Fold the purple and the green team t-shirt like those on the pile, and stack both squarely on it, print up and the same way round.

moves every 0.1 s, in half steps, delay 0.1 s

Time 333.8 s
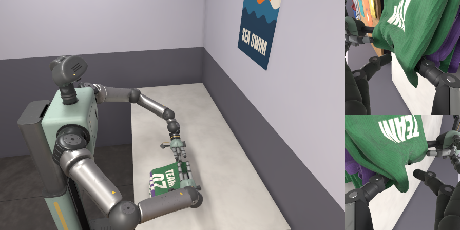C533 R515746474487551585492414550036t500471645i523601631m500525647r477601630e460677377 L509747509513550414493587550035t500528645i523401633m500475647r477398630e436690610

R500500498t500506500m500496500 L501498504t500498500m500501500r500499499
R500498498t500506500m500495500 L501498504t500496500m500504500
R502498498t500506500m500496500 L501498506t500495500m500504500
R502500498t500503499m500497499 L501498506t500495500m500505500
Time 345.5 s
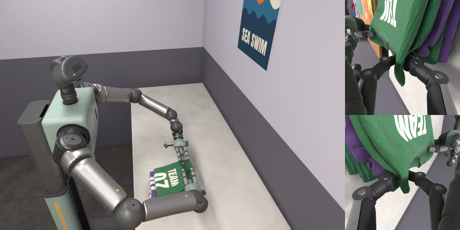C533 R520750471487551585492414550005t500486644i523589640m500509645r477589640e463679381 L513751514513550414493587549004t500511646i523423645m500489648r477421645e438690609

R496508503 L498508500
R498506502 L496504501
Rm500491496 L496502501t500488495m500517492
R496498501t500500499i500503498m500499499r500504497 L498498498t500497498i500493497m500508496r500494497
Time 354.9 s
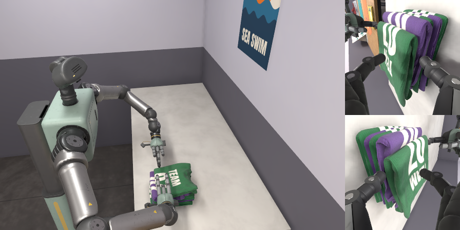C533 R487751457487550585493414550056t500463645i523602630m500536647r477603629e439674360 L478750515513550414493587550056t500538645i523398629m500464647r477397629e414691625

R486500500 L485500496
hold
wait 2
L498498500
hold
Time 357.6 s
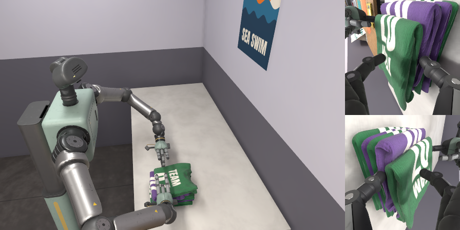C533 R486756463487550585493414550056t500463645i523602630m500536647r477603629e442677362 L486753512513550414493587549056t500538645i523398629m500464647r477397629e420695620

R497494509 L500498490
R497492507 L500496490
R499490504 L500496490e511496494
R497490507 L498496490
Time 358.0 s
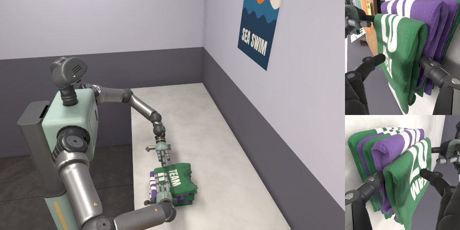C533 R486755464487550585493414550056t500463645i523602630m500536647r477603629e442677362 L487753509513550414493587550056t500538645i523398629m500464647r477397629e422695619

R497490507 L498494488
R497490507 L496494488
R497490505 L497494492
R497490505 L497494492
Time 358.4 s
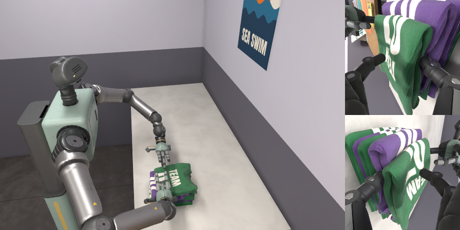C533 R486753466487550585492414550056t500463645i523602630m500536647r477603629e442676362 L487752507513550414493587549056t500538645i523398629m500464647r477397629e423695618

R497490505 L495492493
R497490505 L495490493
R497492505 L493490493
R497492507 L493492491
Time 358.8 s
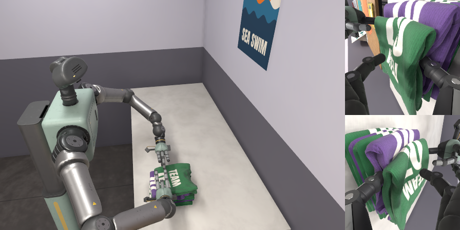C533 R486751466487550585493414550056t500463645i523602630m500536647r477603629e442676362 L486751505513550414493587550056t500538645i523398629m500464647r477397629e424695618

R497492509 L493494493
R497492509 L493492493
R497494509 L491492493
R497494509 L489494494
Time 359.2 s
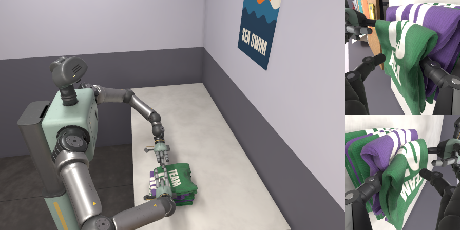C533 R486750468487550585493414550056t500463645i523602630m500536647r477603629e442676362 L485750503513550414493587550056t500538645i523398629m500464647r477397629e424695618

R497494509 L489494494
R497494509 L491494495
R497496509 L493496497
R497496507 L493498497t500499500
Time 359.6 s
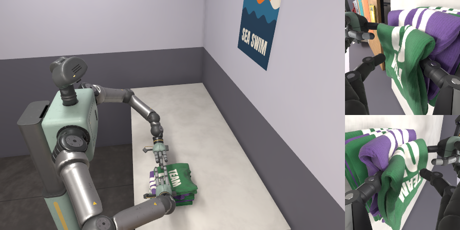C533 R485749469487550585493414550056t500463645i523602630m500536647r477603629e442676362 L483748502513550414494587550056t500538645i523398629m500464647r477397629e424695618

R497498505 L493498497
Lt500499499
hold
hold
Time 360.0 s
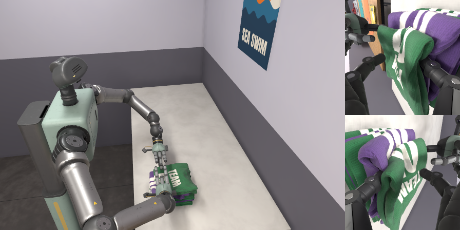C533 R485749470487550585493414550056t500463645i523602630m500536647r477603629e443676362 L483748501513550414493587550055t500537644i523398629m500464647r477397629e423695618

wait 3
R498500500t500502500i500501499m500498500 L498500502t500499501m500501500
R498502498m500497500 L497502505i500500501m500503499
R498502498t500506499i500499501m500491498r500497503 L497502505t500495500i500502502m500509499r500502502
R498502498t500503500i500501499m500497500r500499500 L496502503t500498500i500500501m500503500r500501500
R498502498t500505500m500496500 L498502502t500495500m500504501
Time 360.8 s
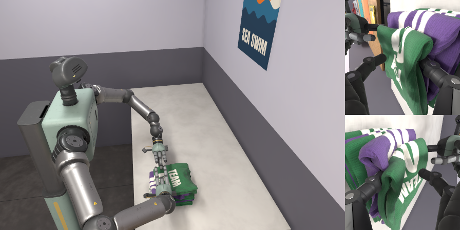C533 R485750470487550585492414550051t500464645i523601631m500533647r477602629e443676362 L483749502513550414493587550051t500536645i523397629m500467646r477397629e423695618

R498504498t500502500m500498500 L499504504t500495500m500503501r500499499
R500504498t500506499i500499500m500492498r500500499 L497504505m500504500
R500502498t500502500i500502498m500498500r500504496 Lt500495500m500505500
R498502498t500505500m500496501 L498502502t500495500m500504500
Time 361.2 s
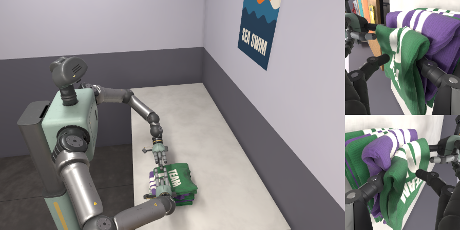C533 R485751469487550585492414550042t500468645i523600632m500528646r477598633e443677362 L483750502513550414493587549042t500531645i523398629m500472647r477401632e423696618

R498504498t500504500m500497501 L499504504t500495500m500505500
Rt500504500 L497504505t500495500m500504500
R498502500t500504500m500495500 L497502505t500495500m500505500
R498502498t500504500m500495500 L496502503t500495500m500504500
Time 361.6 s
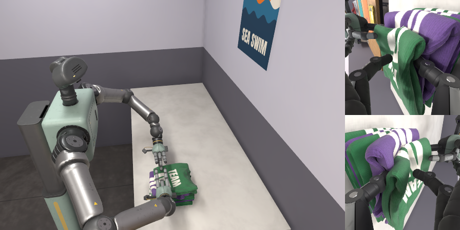C533 R486752469487550585493414550034t500472645i523600632m500524646r477598633e443677363 L483751503513550414494587549032t500527645i523398629m500477647r477399631e422696618

R498504498t500504500 L498502502t500495500m500505500
R500504498t500504500m500495500 L499504504t500495500m500504500
R500502498t500504500m500495500 Lt500495500m500505500
R498502498t500504500m500495500 L496502503t500495500
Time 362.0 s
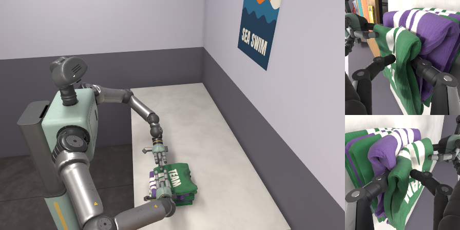C533 R486753468487550585493414550025t500476645i523600632m500519646r477598633e443677363 L483752504513550414494587550022t500522645i523398629m500482647r477399631e422696618

R498502498t500504500m500495500 L496502503t500495500m500505500
R500504498t500504500m500496500 L497504505t500495500
R500504498t500504500m500495500 L497504505t500498499m500504499
R498504498t500504500m500495500 L497504505t500494498i500503502m500509497r500500499
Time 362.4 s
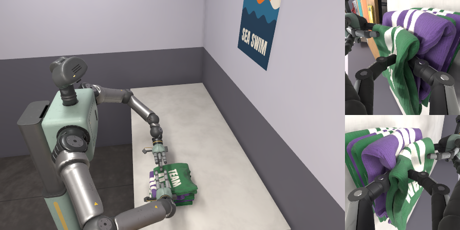C533 R486753468487550585492414550016t500480645i523600632m500514647r477598633e443677363 L482752504513550414493587550014t500517645i523398629m500486647r477399631e422696619

R497504496t500504500m500495500 L497504505t500491497i500506505m500514495r500503503
Rt500505500m500494500 Lt500491497i500506505m500513495r500506505
Rt500505500m500494500 L498500500i500506505r500507505
Rt500505500m500493499 Lt500492497i500506505m500511495r500507505
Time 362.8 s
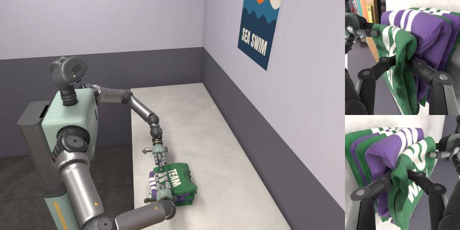C533 R486755467487550585493414550009t500483645i523600632m500510647r477598633e443678363 L482754505513550414493587550007t500515644i523402633m500490646r477403634e421696619

Rt500506500m500492499 Li500507505
Rt500504499m500491498 Li500507504r500506504
Rt500506498m500491496r500504496 Li500507504r500506504
Rt500510496i500499500m500485493r500502498 Li500507504
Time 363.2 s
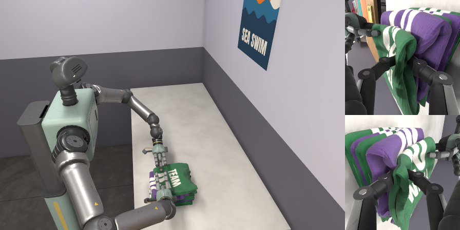C533 R486755467487550585493414550007t500484646i523600632m500509649r477598633e443678363 L482754505513550414493587549007t500515644i523410639m500490646r477410639e421696619

Rt500513495i500496503m500481491r500498501 Li500507504
Ri500494505r500496503 Li500507504
Ri500495504r500495503 Li500506503
Ri500496503r500497502
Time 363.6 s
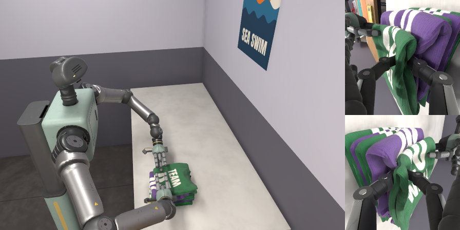C533 R486755467487550585493414550005t500485646i523594637m500507648r477593637e443678363 L482754505513550414493587549007t500515644i523418643m500490646r477414642e421696619

Rr500499501
Ri500497502 Li500502501
Rr500502499
hold
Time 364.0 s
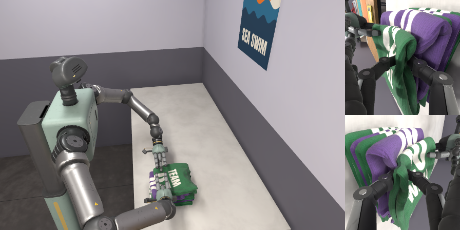C533 R486755467487550585493414550005t500485646i523590639m500507648r477588641e443678363 L482754505513550414493587549007t500515644i523421645m500490646r477415642e421696619

Ri500499500
Ri500499501
Ri500498501
Ri500496502
Ri500498501
Ri500497501
Ri500497502
hold
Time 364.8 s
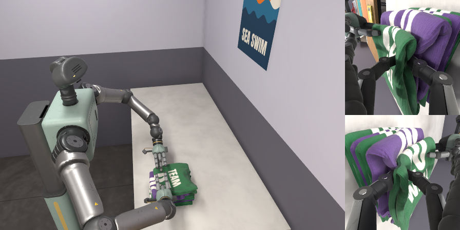C533 R486755467487550585493414550005t500485646i523584642m500507648r477589640e443678363 L482754505513550414493587549007t500515644i523422645m500490646r477415642e421696619

Ri500496502
R498498500i500499500 L496498503
R498496498 L497496505
R497494496i500499500 L495494507
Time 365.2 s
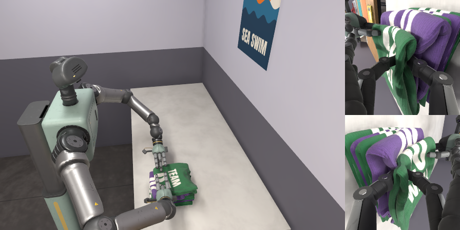C533 R486755467487550585493414550005t500485646i523581644m500507648r477589640e443678363 L482754505513550414493587550007t500515644i523422645m500490646r477415642e421696619

R495492497i500498501 L495494507
R495490497i500497501 L495492507
R495488497i500497501 L495490509
R495488497 L495490509
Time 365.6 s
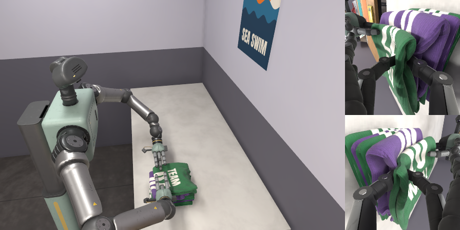C533 R486753466487550585492414550005t500485646i523579645m500507648r477589640e442677362 L482752506513550414493587549007t500515644i523422645m500490646r477415642e420696620

R496488499 L495490507
R496488499 L497488505
R496486499 L497486505
R496486499 L497486505
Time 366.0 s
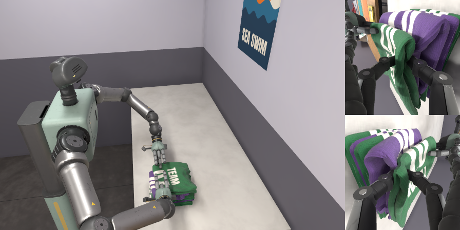C533 R485751466487550585493414550005t500485646i523577645m500507648r477589640e441676361 L481750508513550414493587549007t500515644i523422645m500490646r477415642e419694621

R496486501 L496488503
R496490501 L496490503
R498490500 L496490503
R498492500 L498492502
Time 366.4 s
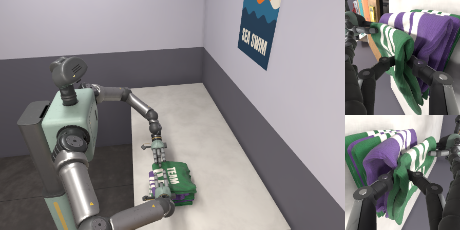C533 R485748465487550585493414550005t500485646i523577645m500507648r477589640e440675360 L481748508513550414493587550007t500515644i523422645m500490646r477415642e419693622

R498494500 L498494502
hold
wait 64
L498498500
R498500498 L498500498
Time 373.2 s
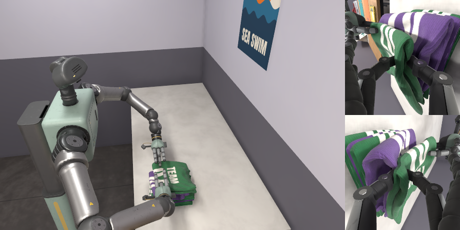C533 R485748465487550585493414550005t500485646i523577645m500507648r477589640e440674360 L481747508513550414493587549007t500515644i523422645m500490646r477415642e419693622

R497502496 L497502496
R497504494 L497504494
R495502495 L497502494
R495502495 L497502494
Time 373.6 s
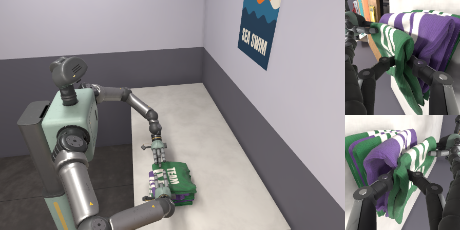C533 R485749465487550585493414550005t500485646i523577645m500507648r477589640e440674360 L481748507513550414493587550007t500515644i523422645m500490646r477415642e419694621

R497504494 L497504494
R497504496 L499504494
R497502496 L499502496
Rm500483492 L498500498
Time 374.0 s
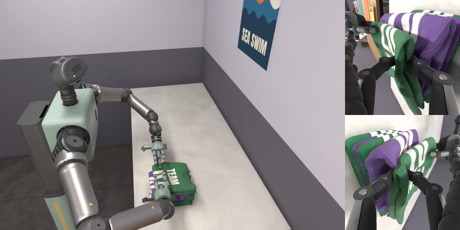C533 R484749464487550585492414550005t500485646i523577645m500507648r477589640e439674360 L481749506513550414494587549006t500515644i523422645m500490646r477415642e420695621

R498498498t500506497i500507497m500491495r500503498 L498500498
R496494501t500495499i500514492m500508498r500506496 L498498498
R498492500t500487499i500521487m500519499r500512491 L498498498
R498490502t500485499m500521499 L498496498
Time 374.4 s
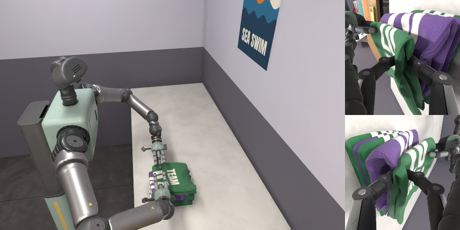C533 R484749463487550585493414550010t500483646i523586641m500510647r477592638e439674360 L481749505513550414493587549006t500515644i523422645m500490646r477415642e420695620

R498492502t500487499i500511492m500517499
R498492502t500494500i500507494m500508500r500506495 L498496498
R498492500t500498500m500502500
R496492501 L500498498
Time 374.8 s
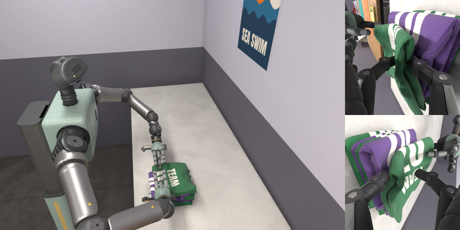C533 R484748463487550585493414550041t500470645i523600631m500529646r477600631e439674360 L481749504513550414493587549006t500515644i523422645m500490646r477415642e421695620

R496492503m500499500
R498492502 L498496498
R498492500
R498492500
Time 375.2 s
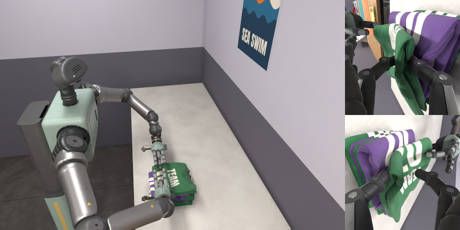C533 R484746464487550585493414550041t500470645i523602629m500528647r477603629e438673359 L481748504513550414493587550006t500515644i523422645m500490646r477415642e421695620

L498498500
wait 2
L498498500
R498500502
R500502502
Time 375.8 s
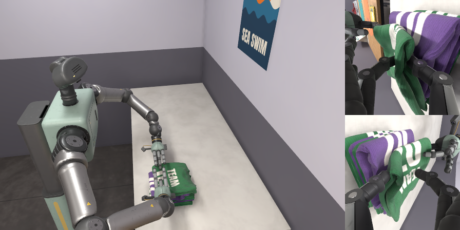C533 R484746464487550585493414550040t500470645i523602629m500528647r477603629e438673359 L481748504513550414493587550006t500515644i523422645m500490646r477415642e421695620

R500502502t500502500m500498500
R501504504i500500501m500497499
R501506504t500506499i500498502m500492498r500498502
R500506502t500503500i500500501m500498500r500500499
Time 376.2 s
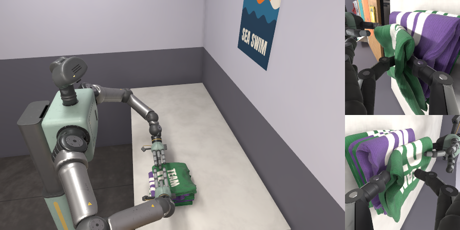C533 R485747464487550585493414550037t500471645i523603629m500526646r477603629e439674360 L481748504513550414493587550006t500515644i523422645m500490646r477415642e421695620

R500506502m500499500
R502504502t500505499i500498502m500495499r500499500
R502504502t500502500i500501500m500499501r500502498
R503504504t500505500m500497501
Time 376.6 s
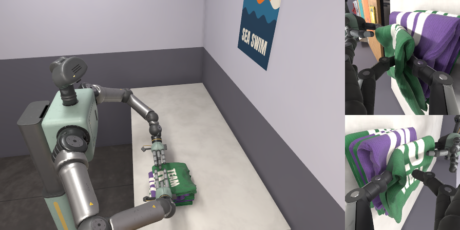C533 R486748464487550585493414550029t500475645i523602630m500522645r477598633e440674360 L481748504513550414493587550006t500515644i523422645m500490646r477415642e421695620

R501504504m500498501
R501502504t500504500m500496500
R501502504t500504500m500495500
R501502504t500504500m500495500
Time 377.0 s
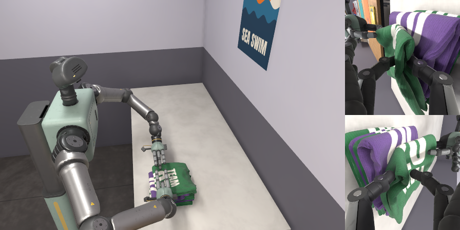C533 R486749465487550585493414550022t500479645i523602630m500519646r477599633e441675361 L481748504513550414493587550006t500515644i523422645m500490646r477415642e421695620

R501502504t500504500m500495500
R501502504t500504500m500495500
R500502502t500504500m500495500
R500504500t500504500m500495500
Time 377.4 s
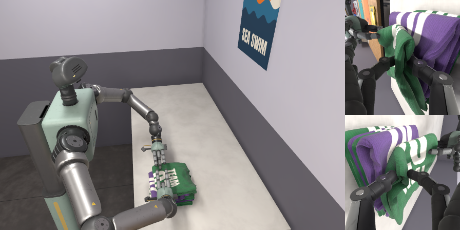C533 R487750466487550585492414550013t500483645i523602630m500514647r477599632e441676362 L481748504513550414493587550006t500515644i523422645m500490646r477415642e421695620

R498504498t500504500m500495500
R498502498t500505500m500495500
R498500500t500505500m500494500
Rt500505500m500494499
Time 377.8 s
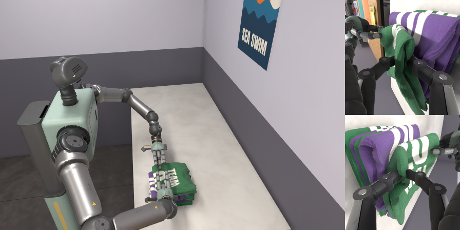C533 R487751465487550585493414550007t500486645i523602630m500510647r477599632e442676362 L481748504513550414493587550006t500515644i523422645m500490646r477415642e421695620

Rt500506500m500493499
Rt500507499m500492498
Rt500505498m500492497
Rt500509496i500499501m500486494r500501499
Rt500512494i500495504m500481491r500497502
Ri500492507r500495504
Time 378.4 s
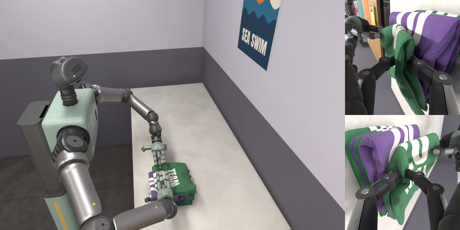C533 R487751465487550585493414550004t500488646i523601631m500509648r477598633e442676362 L481748504513550414493587550006t500515644i523422645m500490646r477415642e421695620

Rt500512495r500494504
Ri500494505r500496503
Ri500493505
Ri500495503
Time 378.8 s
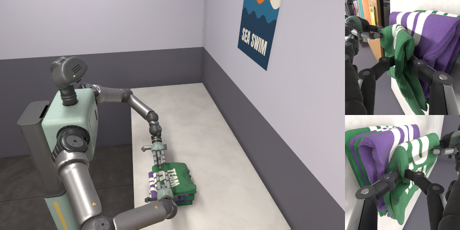C533 R487751465487550585493414550003t500488646i523593637m500509648r477589640e442676362 L481748504513550414493587550006t500515644i523422645m500490646r477415642e421695620

Rr500500499
hold
hold
Rr500502499
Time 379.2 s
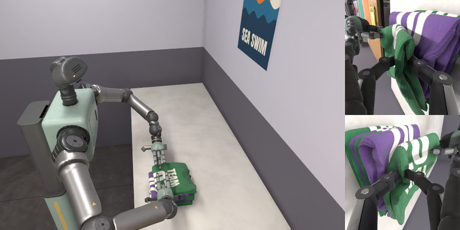C533 R487751465487550585493414550003t500488646i523585643m500509648r477586642e442676362 L481748504513550414493587550006t500515644i523422645m500490646r477415642e421695620

Ri500504497
hold
R496498501
R494498501 L496498503
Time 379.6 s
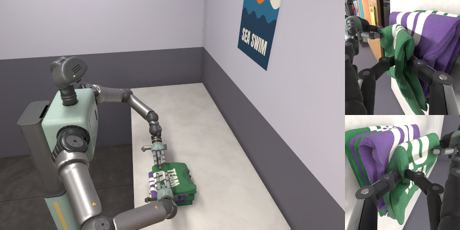C533 R487751465487550585493414550003t500488646i523584643m500509648r477588641e442676362 L481748504513550414493587550006t500515644i523422645m500490646r477415642e421695620

R492496499 L495498505
R490496500 L495500507
R488496500 L495500509
R486498500 L493500509
